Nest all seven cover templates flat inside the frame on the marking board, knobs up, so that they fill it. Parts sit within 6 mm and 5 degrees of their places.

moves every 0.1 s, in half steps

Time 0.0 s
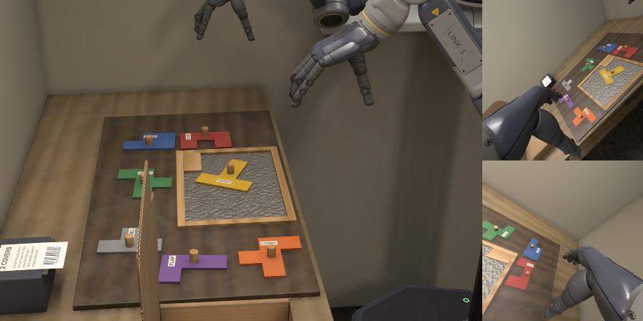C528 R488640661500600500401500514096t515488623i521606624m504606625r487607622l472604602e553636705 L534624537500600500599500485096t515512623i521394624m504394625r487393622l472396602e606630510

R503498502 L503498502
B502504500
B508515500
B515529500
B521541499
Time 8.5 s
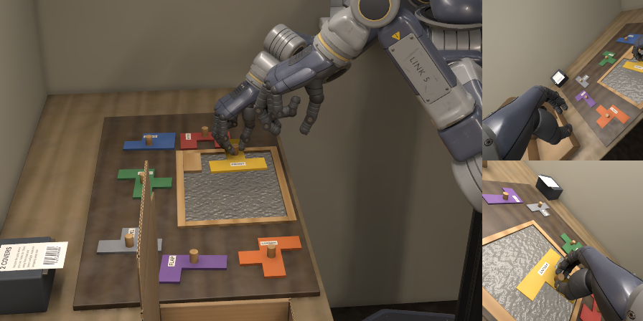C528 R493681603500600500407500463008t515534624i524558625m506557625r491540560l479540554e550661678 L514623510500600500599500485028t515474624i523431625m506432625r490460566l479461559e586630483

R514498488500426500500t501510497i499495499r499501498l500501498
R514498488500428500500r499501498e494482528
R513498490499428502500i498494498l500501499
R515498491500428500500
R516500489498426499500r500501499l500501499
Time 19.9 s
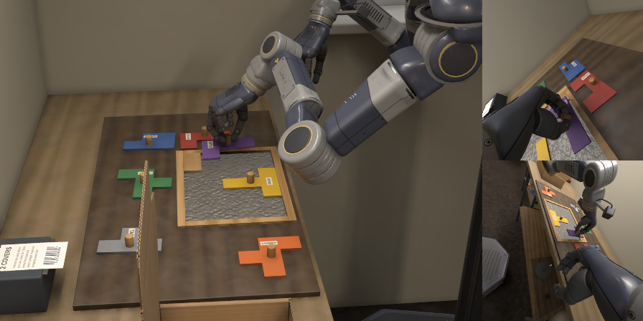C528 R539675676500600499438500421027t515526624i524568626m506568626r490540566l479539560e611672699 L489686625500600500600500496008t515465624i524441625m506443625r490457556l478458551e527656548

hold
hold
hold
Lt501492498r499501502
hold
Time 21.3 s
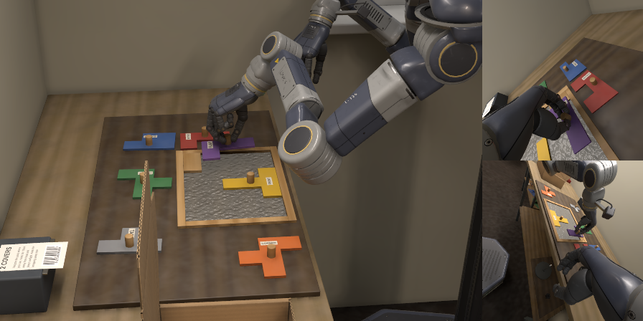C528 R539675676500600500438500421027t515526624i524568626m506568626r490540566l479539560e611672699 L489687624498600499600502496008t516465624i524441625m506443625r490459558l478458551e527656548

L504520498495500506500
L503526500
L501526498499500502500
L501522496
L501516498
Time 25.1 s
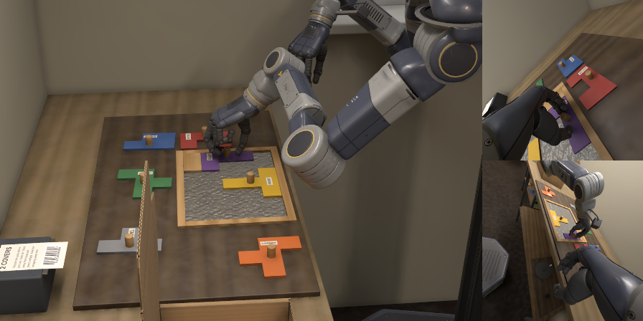C528 R539675676500600500438500421027t515526624i524568626m506568626r490540566l479539560e611672699 L488695625495600497600505496029t515478624i523433625m506433625r490460565l479461559e529658548

Lt500498500i500498500m500498500r500500501l500500501
hold
L501498498
L501494498
L501482498
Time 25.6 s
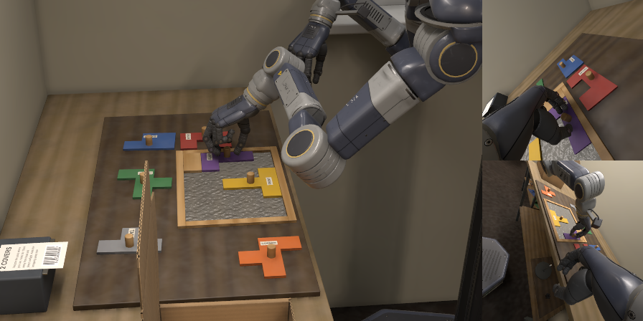C528 R539675676500600500438500421027t515526624i524568626m506568626r490540566l479539560e611672699 L488694624495600497600505496028t515475624i523432625m506432625r490460566l478461560e529658548

L497466500
L475452506500498500500
L449446517501498498500
L426462524502498497500
L410482529502496497500e471456538
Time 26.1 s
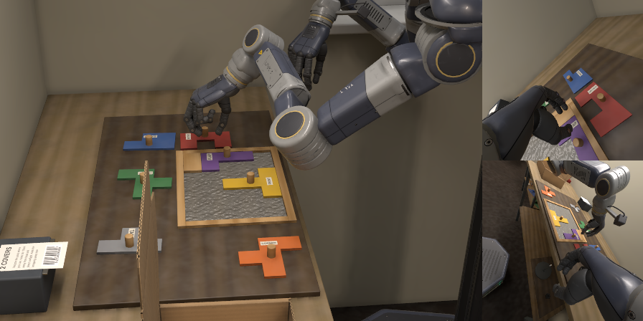C528 R539675676500600500438500421027t515526624i524568626m506568626r490540566l479539560e611672699 L475683629497600497600503498028t515475624i523432625m506432625r490460566l479461560e523651554

L403494531502496497500e475456546
L402498533503496500500e480458553
L404500532503496500500e484456561
L407500529503496500500e489454567
L420508525503496500500e499460567
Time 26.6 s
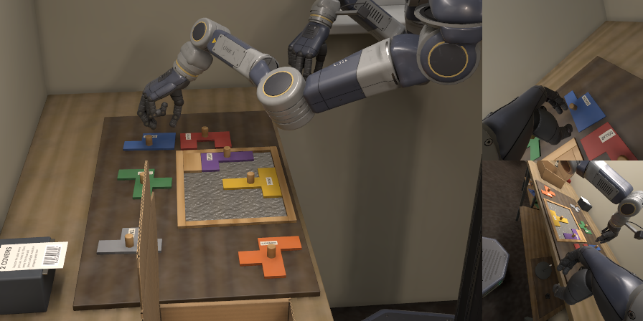C528 R539675676500600500438500421027t515526624i524568626m506568626r490540566l479539560e611672699 L449683638500600499600500502028t515475624i523432625m506432625r490460566l479461560e518639569

L440518519e506470560
L465524509
L487522500502500501500
L498514496
hold
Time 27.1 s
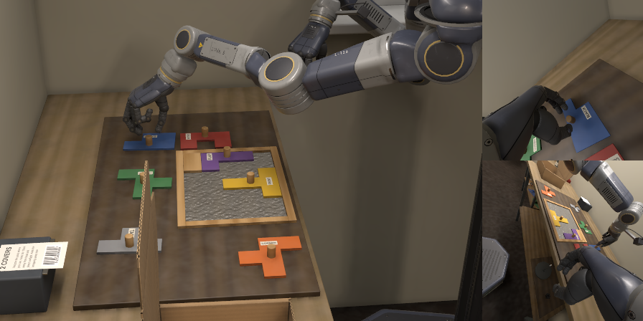C528 R539675676500600500438500421027t515526624i524568626m506568626r490540566l479539560e611672699 L443688640501600500600499503028t515475624i523432625m506432625r490460566l479461560e519635578

hold
hold
L501510498t500497500i500503500m500504500
L502522497t500496500i500504500
L502526497m500505500
L501522496t500497500i500504500m500505500
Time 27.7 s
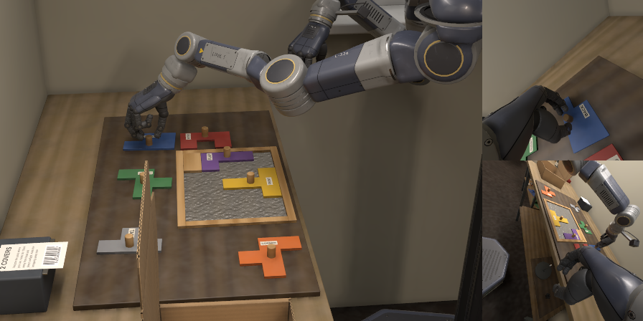C528 R539675676500600499438500421027t515526624i524568626m506568626r490540566l479539560e611672699 L443692640500600500600500503021t515472624i523435625m506436625r490460566l479461560e520637579

L502514497t500497500i500504500m500505500
Lt500497500i500504500m500505500
L503500500t500497500i500504500m500505500
Lt499497500i500504500m500505500
Lt499497500i500504500m500505500
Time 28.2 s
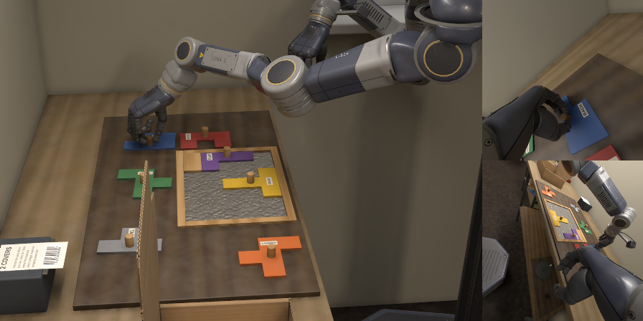C528 R539675676500600500438500421027t515526624i524568626m506568626r490540566l479539560e611672699 L443694640500600500600500503011t515468624i523441625m506443625r490460566l479461560e520637580

L502498497t500501500i500505500m500499500
Lt500498500i500501500m500501499
L502496497t501493498i500501499m500503498r500500499l500500499
L502478497t501491498i499501499m500505499r500500497l501500497
L505458494502502501500i499502499
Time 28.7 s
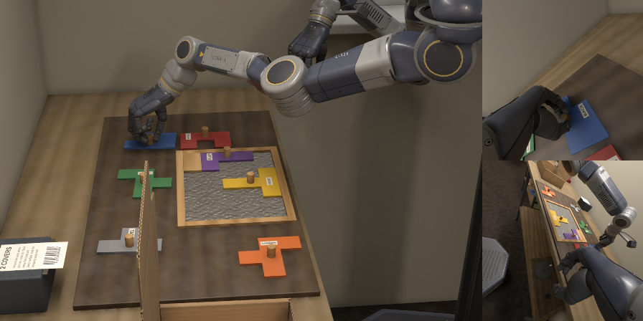C528 R539675676500600499438500421027t515526624i524568626m506568626r490540566l479539560e611672699 L443693640500600500600500503009t516467624i524442625m507444625r490460565l479461558e520637579

L519444479502512501500t500493498i499504499r500500497l501499497
L535440461500524500500m499504498r500500497l501500497e485514415
L552458439498538499500t500492498l500500498e495530388
L566482424498548499500t500491497i499505498m499505497r500500497l500500498e512546376
L575496419500552500500t500490497l500499498e529552374
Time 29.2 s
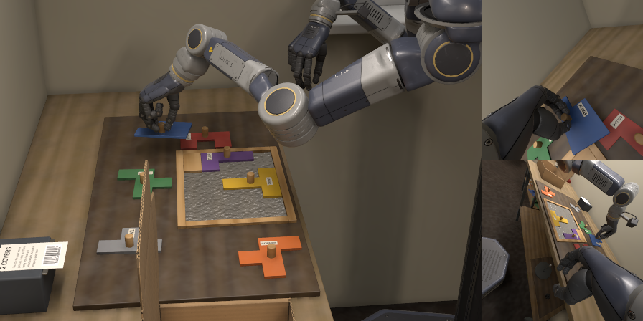C528 R539675675500600499438500421027t515526624i524568626m506568626r490540566l479539560e611672699 L453681628499600500597501476008t516467624i523442625m506445625r490460560l479461554e519643554

L578498419501556498500m500504498r500499497l500499498e542546381
L579500417500558497500l500499498e551540391
L579500417498556499500e557534400
L578500419500556500500t499490497r500499499l500499499e561526411
L576500417501556498500
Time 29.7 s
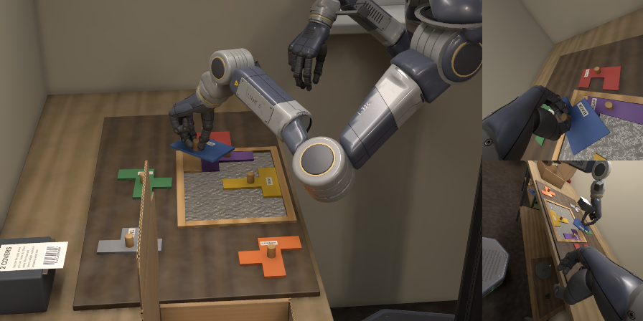C528 R539675675500600499438500421027t515526624i524568626m506568626r490540566l479539560e611672699 L473681606499600500573501432008t516467624i523442625m506445625r490459557l478459552e533654525

L576500417500556497500
L576500417498558499500r499499499
L576500417498558499500
L575500419500556497500
L568506428500550497500e552502462
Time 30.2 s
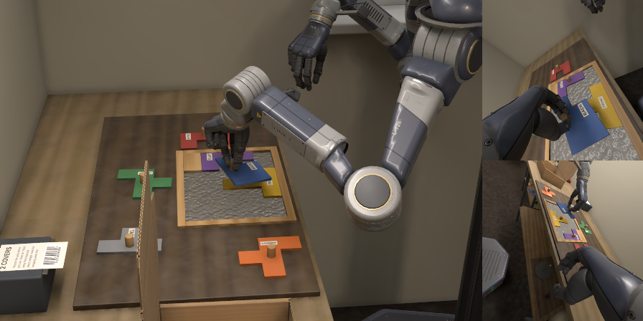C528 R539675675500600499438500421027t515526624i524568626m506568626r490540566l479539560e611672699 L494681584499600500529500404008t515467624i523442625m506445625r490458556l478459551e551658509

L556516440501540498500e545502471
L535522461501526498500
L518524483498512499500
L506518495498504499500
hold
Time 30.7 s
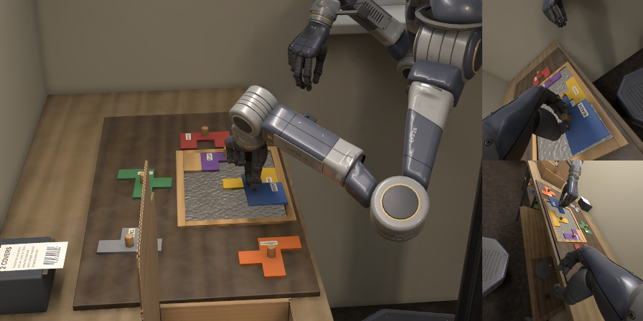C528 R539675675500600500438500421027t515526624i524568626m506568626r490540566l479539560e611672699 L502686575499600500508500400008t515467624i523442625m506445625r490458556l478459551e559660506

hold
hold
Lr500500502
hold
hold
Lr500501501
hold
Lr500501501
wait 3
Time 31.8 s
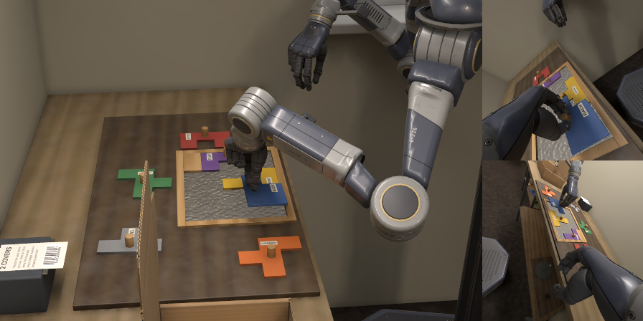C528 R539675675500600500438500421027t515526624i524568626m506568626r490540566l479539560e611672699 L502687575500600500508500400008t515467624i523442625m506445625r490459559l478459551e559660506

L500502500500502500500
L500508500500504497500
L500512500500504497500
L500516500
L502518501500502500500
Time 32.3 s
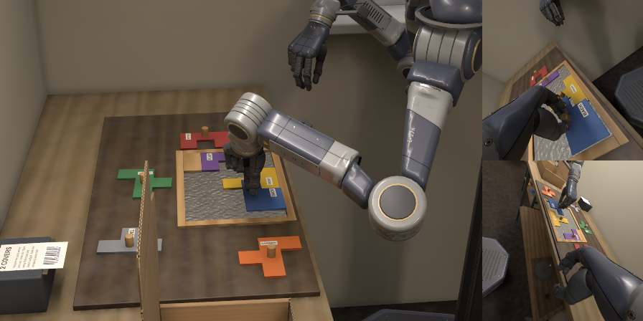C528 R539675675500600500438500421027t515526624i524568626m506568626r490540566l479539560e611672699 L501690575501600500506500400008t515467624i523442625m506445625r490459559l478459551e559660506

L502516501
L501512498
L501510498
L503510500
L503508500
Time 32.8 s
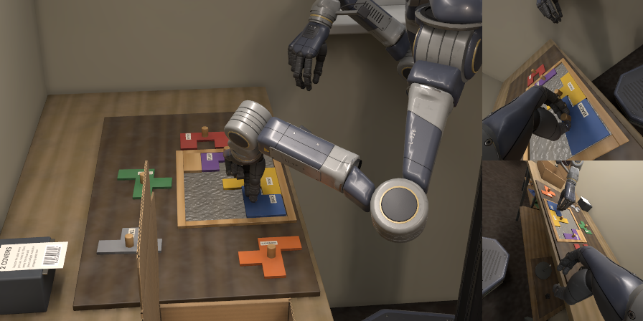C528 R539675675500600500438500421027t515526624i524568626m506568626r490540566l479539560e611672699 L501694575501600500505500400008t515467624i523442625m506445625r490459559l478459551e560662507

L503506500
L504504501
L504502501
L504500501
L503500500
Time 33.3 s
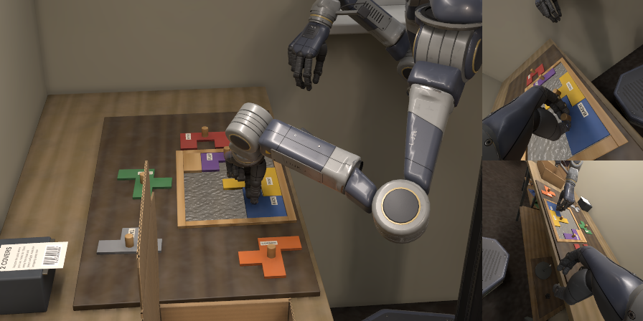C528 R539675675500600500438500421027t515526624i524568626m506568626r490540566l479539560e611672699 L502694576501600500505500400008t515467624i523442625m506445625r490459559l478459551e561662508

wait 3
Lt500493498i499503499m500503499r500501501
Lt500497500i500501500m500501500r500501500
Lt500501500i500499500m500499500r500499500
Lt500502500i500498500m500498500r500499500
Lt500503500i500497500m500497500
Lt500504500i500496500m500496500
Lt500511500i500490500m500490499r500500502l500501501
Lt500519500i500484500m500479500r500501504l501502506
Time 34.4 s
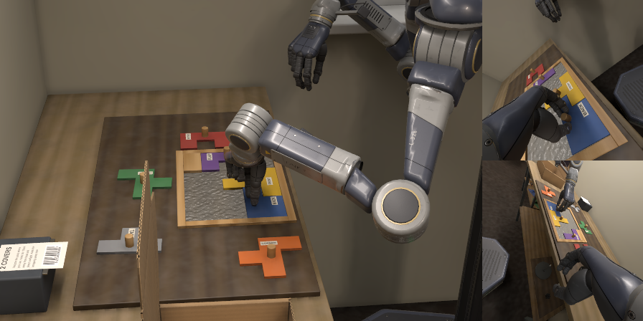C528 R539675675500600500438500421027t515526624i524568626m506568626r490540566l479539560e611672699 L502695576501600500505500400021t515473624i523436625m506439625r490459560l478459552e561662508

Lt500524500i500477500m500476501r500501504
Lt500526500i500476501m500475501r500500504l500501503
Lt500523499i500472499m500473500r500500502l500500502
Lm500479499r500500502l500500502
Lt500508498i500490498m500487499
